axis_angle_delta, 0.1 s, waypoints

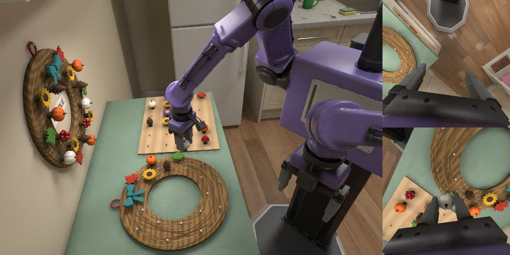R 365 -378 112, -1 -1 -100, 98 21 -1, 38. L 383 54 253, 0 0 -100, 0 100 0, 94. Base. Camera 769 146 738, -49 -59 -64, -74 67 -5

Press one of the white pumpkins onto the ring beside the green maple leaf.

right position: 2.8 3.5 -0.2; rotation: 0.70 -0.54 0.47 0.7; gripper: 0.0
left position: -0.1 0.0 0.0
base: 0.0 0.0 0.1
